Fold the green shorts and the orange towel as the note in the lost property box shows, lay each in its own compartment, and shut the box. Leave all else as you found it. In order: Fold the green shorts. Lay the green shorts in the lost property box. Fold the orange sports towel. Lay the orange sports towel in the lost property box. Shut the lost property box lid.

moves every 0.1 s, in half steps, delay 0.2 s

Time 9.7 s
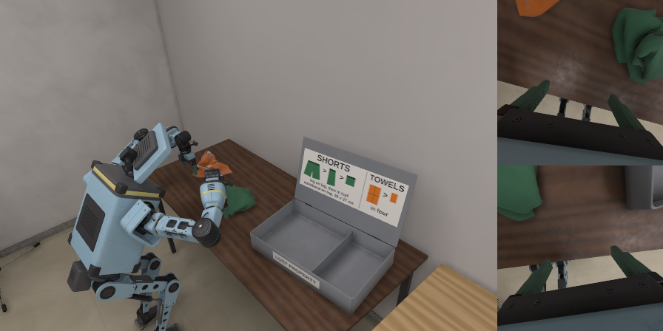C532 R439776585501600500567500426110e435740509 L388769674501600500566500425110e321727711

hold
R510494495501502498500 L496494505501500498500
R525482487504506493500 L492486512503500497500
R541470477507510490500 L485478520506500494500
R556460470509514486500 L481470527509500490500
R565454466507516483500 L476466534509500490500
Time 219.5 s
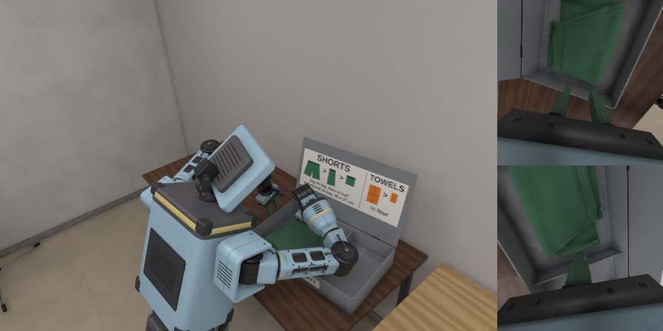C532 R550772546522596520568471567000e559736462 L506764566522597513432524431034e436703609

R543550549499504491500
R540554544502502494500
R537560541
R536566539
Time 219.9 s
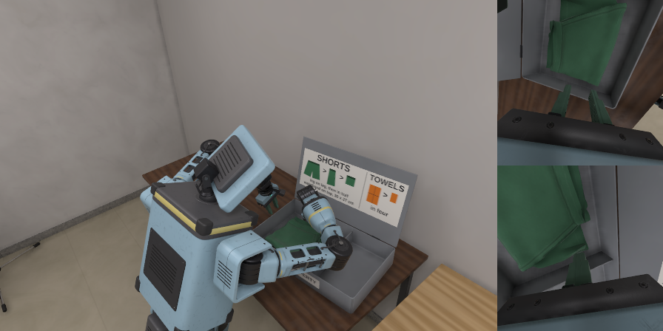C532 R559783557529594519567466566000e556739470 L506764566522597513432524431034e436703609

R532568538
R524558529
R517542518
R508522509
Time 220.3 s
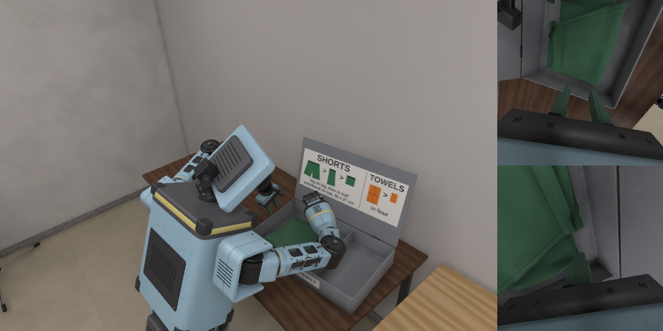C532 R566797564529594519567466566000e552744476 L506764566522597513432524431034e436703609

hold
hold
hold
R497516497
R496532494
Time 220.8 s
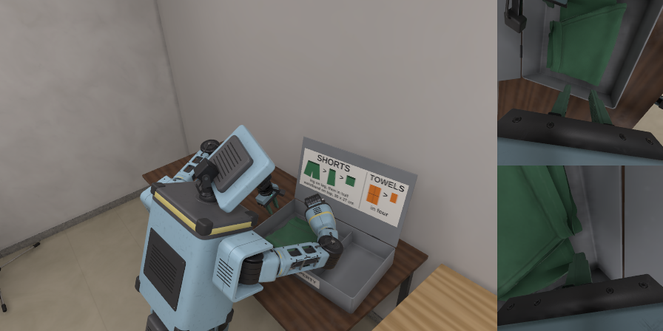C532 R567799565529594519567466566000e551745477 L506764566522597513432524431034e436703609

R494540492
R495542490
R497536489
R504524489
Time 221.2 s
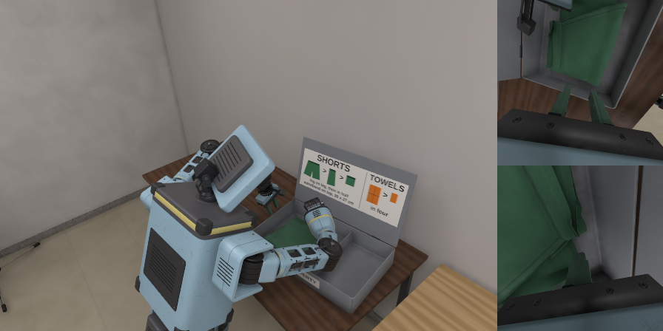C532 R566806564529594519567466566000e550749475 L506764566522597513432524431034e436703609

R514514482e507498483
R526508471
R531502468 L500500500
R531504468
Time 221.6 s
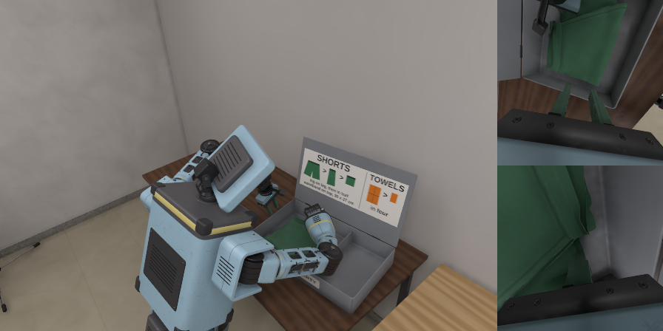C532 R568811560529594519567466566000e552749471 L506764566522597513432524431034e436703609

R531502470
R528502471
R525500474
R519500481
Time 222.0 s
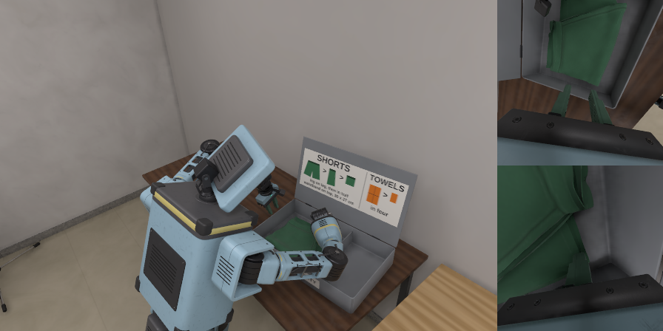C532 R575812553529594519567466566000e554749465 L506764566522597513432524431034e436703609

R509500490
hold
hold
R501484498
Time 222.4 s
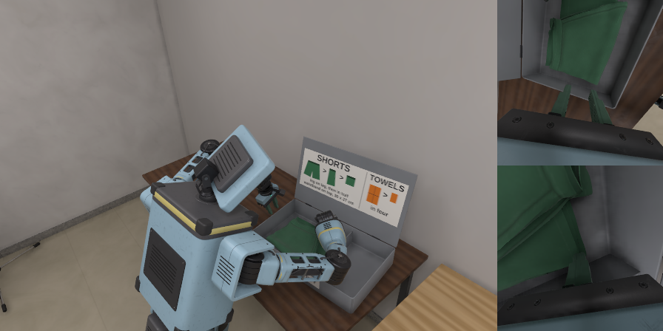C532 R578812550529594519567466566000e555749462 L506764566522597513432524431034e436703609

R502464494
R500446494
R496436494
R489432494
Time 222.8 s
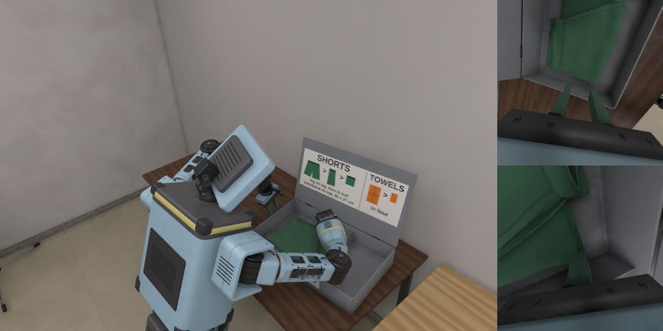C532 R578806549529594519567466566000e556746461 L506764566522597513432524431034e436703609

R483432493e513466492
R477434493
R475434492
R468436494
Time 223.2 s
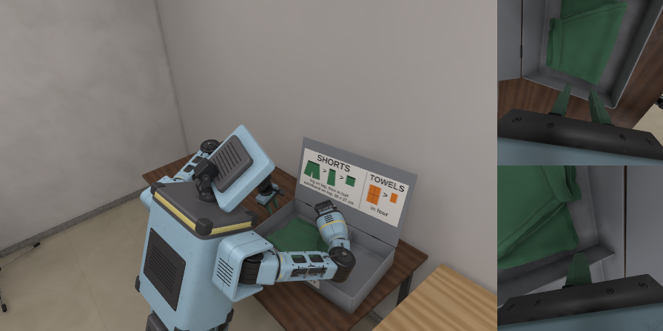C532 R575791548529594520567465566000e559740459 L506764566522597513432524431034e436703609

R462440494
R465450497
R473466498
R485482500
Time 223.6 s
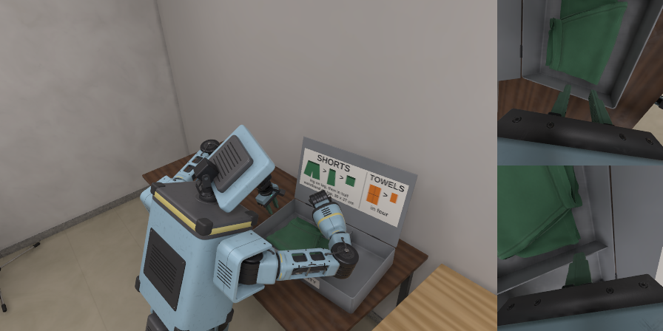C532 R568778546529594520567465566000e560735459 L506764566522597513432524431034e436703609

hold
hold
hold
hold
hold
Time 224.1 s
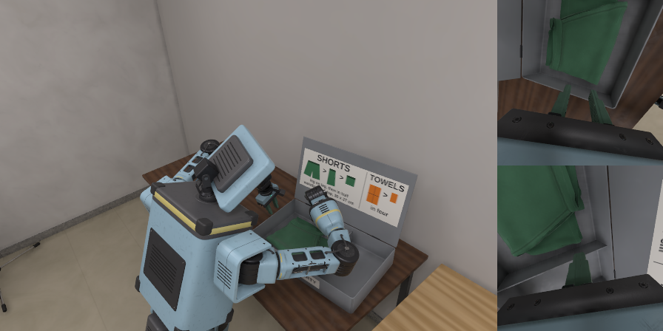C532 R565774546529594519567466566000e560734459 L506764566522597513432524431034e436703609

R499502502
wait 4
B500502500
B500504500
B500506500
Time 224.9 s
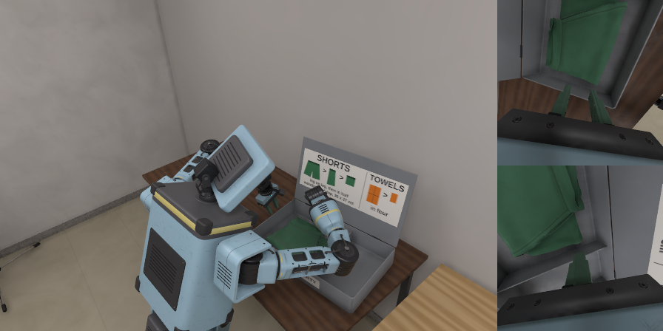C532 R565775547529594519567466566000e560734459 L506764566522597513432524431034e436703610

B501507500
B501509500
B501511500
B501513500
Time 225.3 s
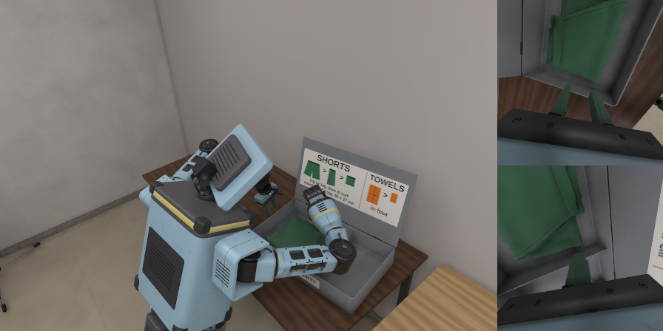C532 R563775549529594519567466566000e558734462 L504764568522597513432524431034e434703612

B501514500
B501516500
B501518500
B501519500
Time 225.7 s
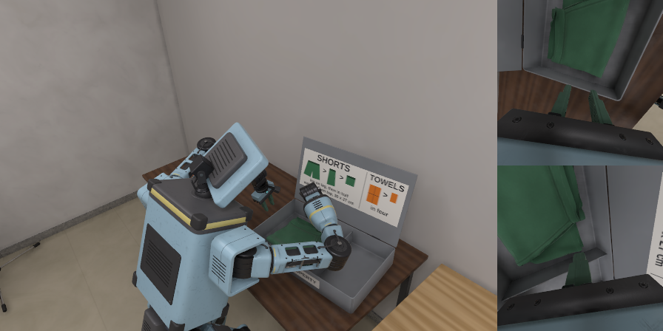C532 R560775554529594519567466566000e554734467 L500764573522597513432524431034e431703617

B501521500
B501523500
B502524499
B502525499
